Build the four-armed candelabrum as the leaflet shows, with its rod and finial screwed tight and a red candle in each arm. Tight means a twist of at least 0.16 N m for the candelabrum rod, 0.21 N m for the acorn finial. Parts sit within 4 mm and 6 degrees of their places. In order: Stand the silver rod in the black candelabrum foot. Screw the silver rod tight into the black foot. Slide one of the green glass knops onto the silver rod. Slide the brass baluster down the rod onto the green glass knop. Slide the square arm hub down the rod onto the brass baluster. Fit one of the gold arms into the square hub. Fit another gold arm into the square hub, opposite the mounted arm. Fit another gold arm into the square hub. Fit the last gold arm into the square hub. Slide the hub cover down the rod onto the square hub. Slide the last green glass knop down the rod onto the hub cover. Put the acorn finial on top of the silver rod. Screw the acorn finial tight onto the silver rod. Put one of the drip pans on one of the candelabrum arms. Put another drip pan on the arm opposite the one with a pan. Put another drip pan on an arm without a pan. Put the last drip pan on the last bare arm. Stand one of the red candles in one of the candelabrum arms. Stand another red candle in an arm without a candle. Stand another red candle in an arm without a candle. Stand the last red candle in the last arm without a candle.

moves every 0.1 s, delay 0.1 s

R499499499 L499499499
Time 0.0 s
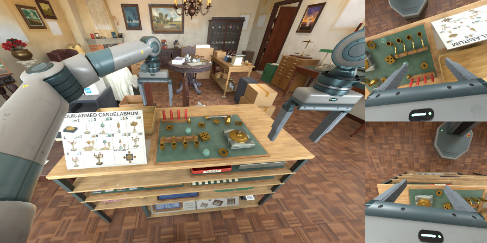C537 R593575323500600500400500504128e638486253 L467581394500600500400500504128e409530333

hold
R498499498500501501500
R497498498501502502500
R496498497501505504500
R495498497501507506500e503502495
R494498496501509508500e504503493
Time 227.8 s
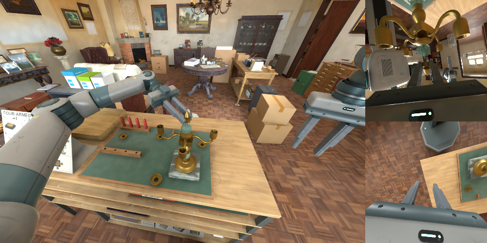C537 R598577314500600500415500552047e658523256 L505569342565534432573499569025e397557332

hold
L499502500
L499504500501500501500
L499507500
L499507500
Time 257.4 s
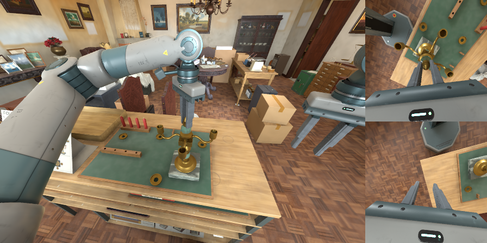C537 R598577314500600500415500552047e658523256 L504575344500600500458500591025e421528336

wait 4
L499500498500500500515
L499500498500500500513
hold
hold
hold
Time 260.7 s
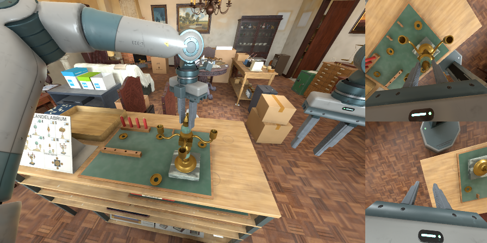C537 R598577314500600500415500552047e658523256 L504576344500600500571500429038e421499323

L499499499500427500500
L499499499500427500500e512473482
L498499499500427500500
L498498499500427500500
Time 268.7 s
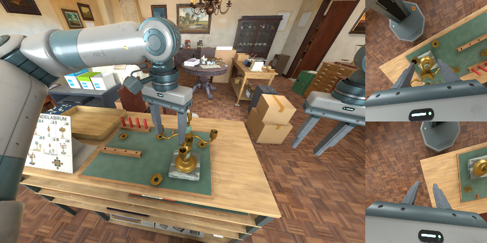C537 R598576314500600500415500552047e658523256 L488573321500600501413499550077e404517327

L475555493499516500500e477541503
L477561502499516500500
L479565507499516500500
L480567509500516500500
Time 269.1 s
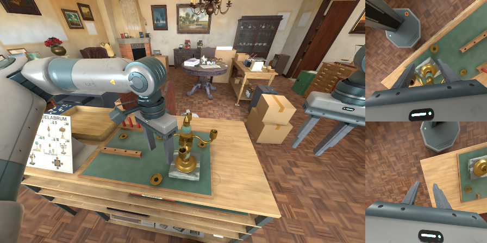C537 R598577314500600500415500552047e658523256 L480590317500600501424500565077e396529328

L480567510500516500500e481552498
L480567510501516500500e481549495
L480566510501515500500e479546492
Re500502502 L480565509501515500500e480546490
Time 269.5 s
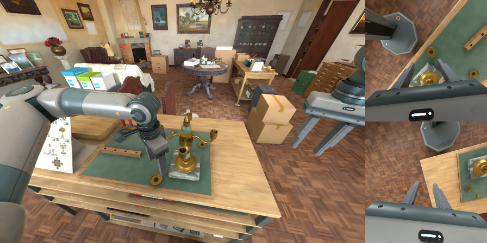C537 R598577314500600500415500552047e658523256 L474613320500600500438500578077e389547328

L482562508501513500500e484542490
L486555506501510500500
L491538503501506500500
L496520501
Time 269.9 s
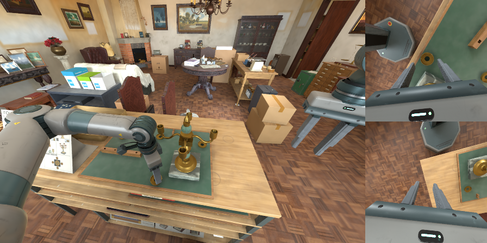C537 R598576314500600500415500552047e658524256 L468633323500600500450500587077e384561325

hold
L499501499500500500500
hold
L499499499
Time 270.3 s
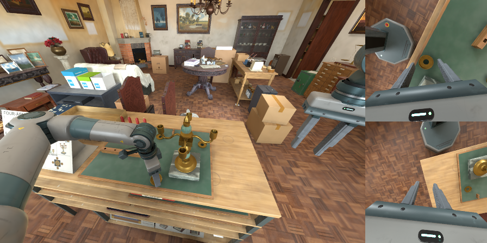C537 R598577314500600500415500552047e658524256 L467639324500600500453500588077e383564324

L500505499
L501515500
L502522500
L501522500
L500516499
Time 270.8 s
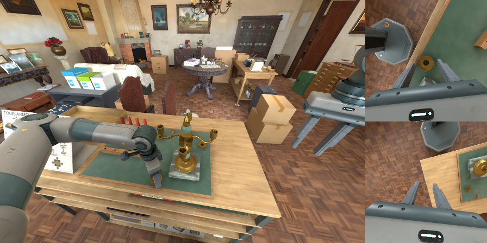C537 R598577314500600500415500552047e658524256 L468643324500600500452500588077e383567324

hold
hold
hold
L499499499500500500472
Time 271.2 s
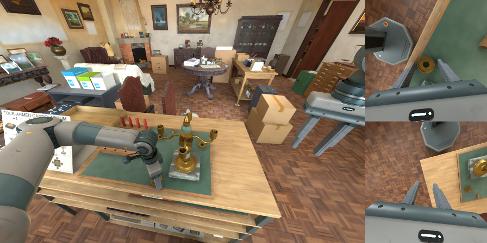C537 R598577314500600500415500552047e658524256 L468647324500600500452500588077e383569324

hold
hold
hold
hold
L500499499500500500493
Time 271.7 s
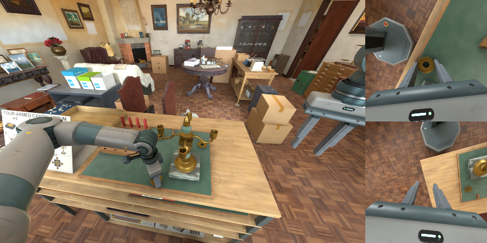C537 R598577314500600500415500552047e658524256 L468647324500600500453500588054e383569324

L500500499500500500504
hold
hold
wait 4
L500485499
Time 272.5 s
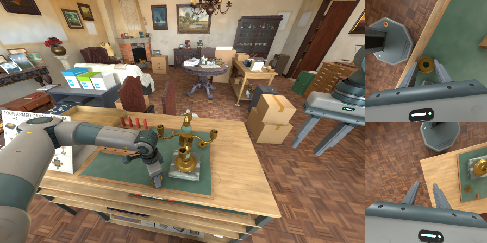C537 R598577314500600500415500552047e658524256 L468647324500600500452500588053e384569324

L502470499501501500500
L506453498501503500500
L510444496501504500500
Re499499502 L513439495500505500500e513459509
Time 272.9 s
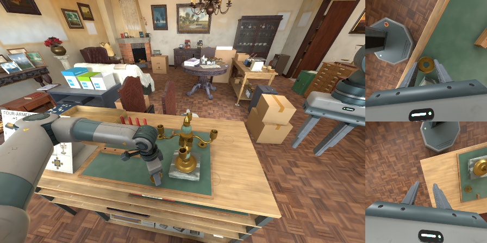C537 R598577314500600500415500552047e659524256 L469639324500600501453499588053e384565325

L514438495500505500500e515457509
L514438495500506500500e514455507
L514438495500506500500
L514437495500506500500
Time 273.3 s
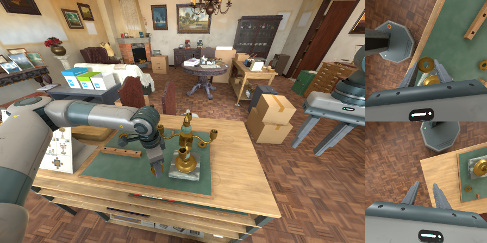C537 R598577314500600500415500552047e658524256 L473622323500600501458499591053e388551328

L514437495500505500500
L514437495501505500500
L514437495501506500500e518459500
L517438494501506500500e521457499
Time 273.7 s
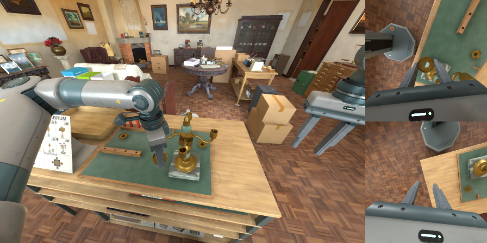C537 R598576314500600500415500552047e658523256 L478598322500600502464498593053e394537329

L521442493500506500500
L527454491500506500500
L533467490500505500500
L538482489501505500500
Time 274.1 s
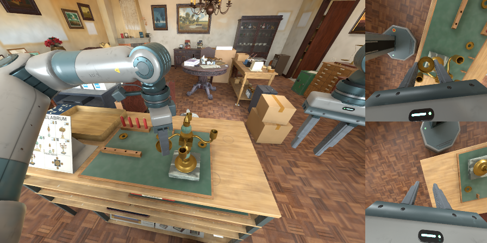C537 R598576314500600500415500552047e658524256 L485579320500600502471498596053e402524329

L539494489501505500500e543489509
L530505491
L518512494
L507511496
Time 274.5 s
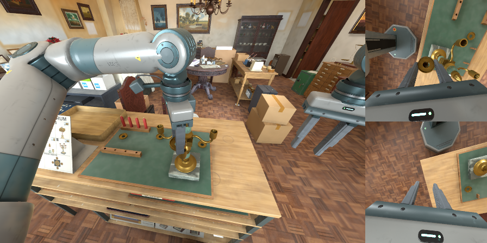C537 R598577314500600500415500552047e658523256 L497576317499600503476497597053e415519331

hold
L499502499
L499500499
hold
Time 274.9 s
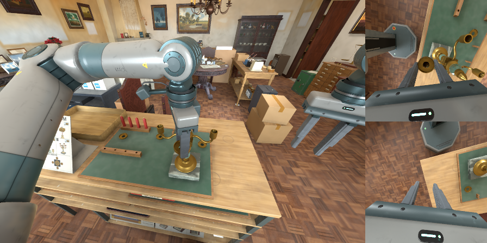C537 R598576314500600500415500552047e658523256 L499579316500600503477497597053e417520332

hold
L499501499
L500503499
L500505499
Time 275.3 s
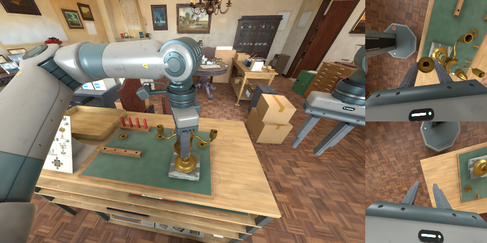C537 R598576314500600500415500552047e658523256 L499579316500600503477497597053e417521332

L500506499
L499507499
L499507499
hold
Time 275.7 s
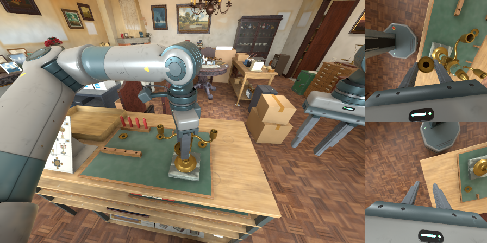C537 R598576314500600500415500552047e658523256 L500581316500600503477497597053e417522333

hold
hold
L499501500500500500515
L499500500500500500513
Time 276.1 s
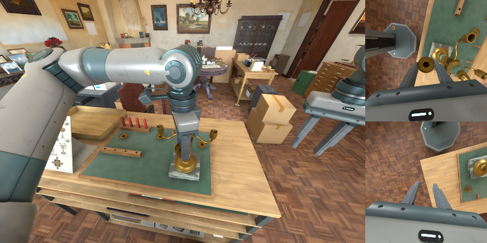C537 R598576314500600500415500552047e658523256 L500582316500600503477497597053e417523333

hold
hold
hold
hold
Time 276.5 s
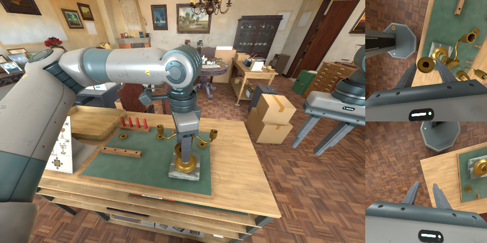C537 R598576314500600500415500552047e658523256 L500582316500600503477497597066e417523333

hold
L499490499
L498480501
L492476513500496499500e489489494
L484479529500491499500e480495493
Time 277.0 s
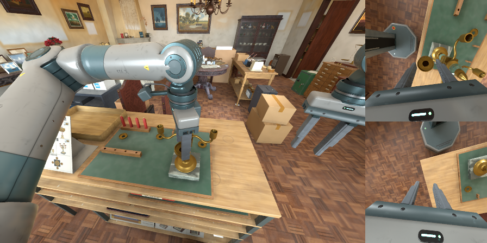C537 R598576314500600500415500552047e658523256 L500579317500600503477497597066e417521333

L476487546499487500500e473503494
L471493556499484500500e472509495
L469498562500483500500e474511496
L469500563500482500511e478510496
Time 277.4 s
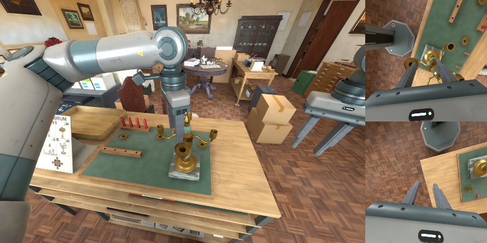C537 R598576314500600500415500552047e658523256 L493575332500600502463498593066e410521331

L470505561501482500500
L471510558500482500500
L473520554501482500500
L475529551501482500500
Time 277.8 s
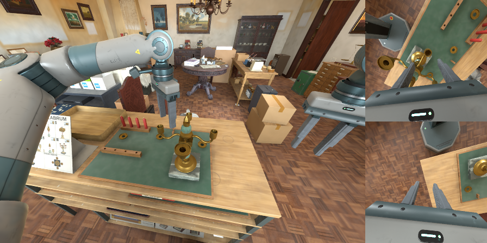C537 R598576314500600500415500552047e658524256 L483576352500600501445499583077e403525330

L477540546501482500500
L479548542501482500500
L480554539500482500500
L481556538500482500500e498530505
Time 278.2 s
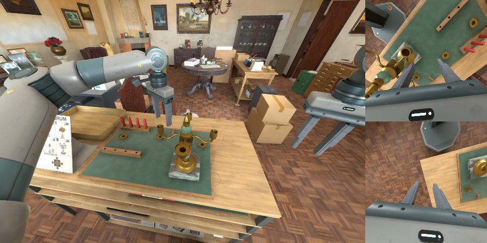C537 R598576314500600500415500552047e658524256 L477587366500600501431499572077e400533331

L481557538500482500500
L481557538501483500500
L481557538501483500500
L481557538501483500500
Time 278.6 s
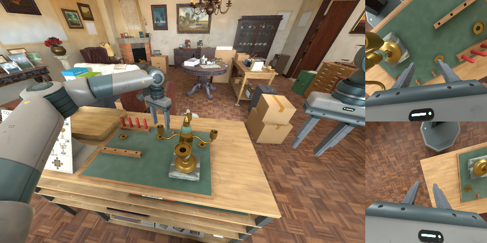C537 R598577314500600500415500552047e658524256 L471606379500600500417500556077e400543332

L482556538501482500500
L482556537501483500500
L484555531501485500500
L488550524501488499500
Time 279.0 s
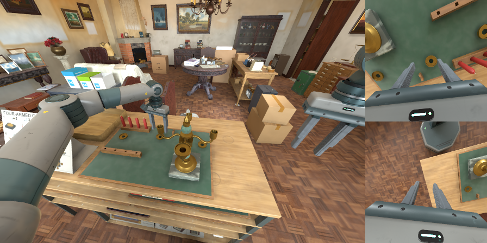C537 R598577314500600500415500552047e658524256 L464627393500600499407500537077e402554334

L493535514
hold
hold
hold
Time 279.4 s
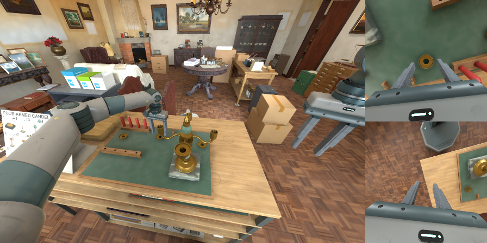C537 R598577313500600500415500552047e658524256 L462638398500600500404501529077e405561334

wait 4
L500499499
hold
hold
L500510500
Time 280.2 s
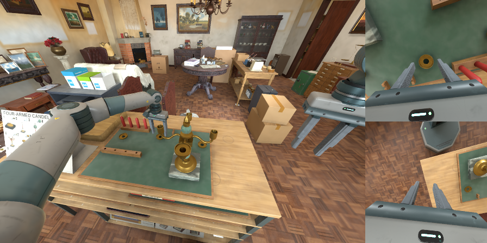C537 R598577314500600500415500552047e658524256 L462638398500600500404500529077e405561335

L500521500
L500525500
L499521499
L499512499
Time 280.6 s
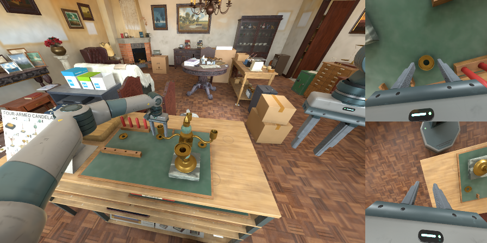C537 R598577314500600500415500552047e658524256 L462644398500600500404500529077e406564335

hold
hold
L499499499500500500472
hold
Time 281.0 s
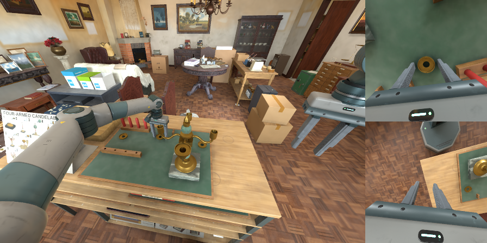C537 R598577313500600500415500552047e658524256 L462647398500600500404500529077e406566335

hold
hold
hold
L499499499501500500493
L499499499501500500504
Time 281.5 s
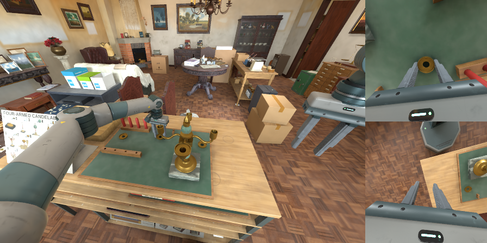C537 R598577314500600500415500552047e658524256 L462647398500600500404500529054e406566335

hold
hold
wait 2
L502483498500501500500
L505465496500502500500
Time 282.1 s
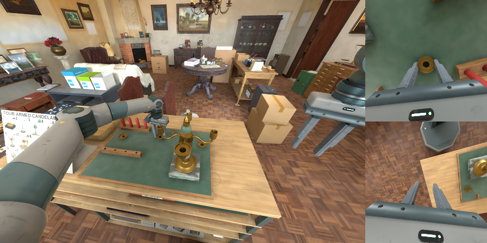C537 R598577314500600500415500552047e658524256 L462647398500600500404500529054e406566335

L511447493500505500500
L516439488499508500500
L520434486499510500500
L522432485499511500500e511462503
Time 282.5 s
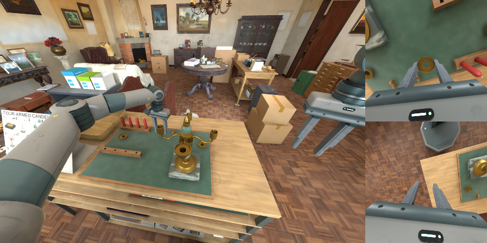C537 R598577313500600500415500552047e658524256 L466631396500600501406500535054e405559335

L523432485499511500500
L522433485499511500500
L522433486499511500500
L522433486499511500500
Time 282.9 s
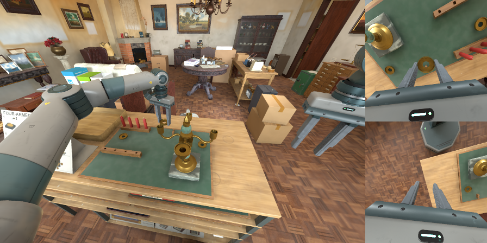C537 R598577314500600500415500552047e658524256 L474609392500600500411500546054e408546336

L523433485499511500500
L524435484499511500500
L529442481499511499500
L533451478499511499500
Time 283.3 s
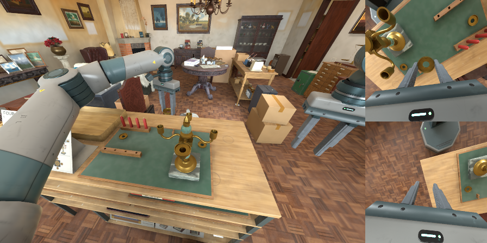C537 R598577314500600500415500552047e658524256 L482587387500600499418501557054e414535336

L541465474499511500500
L546478471499511500500
L551489469499510500500
L550497469500510500500e534495502
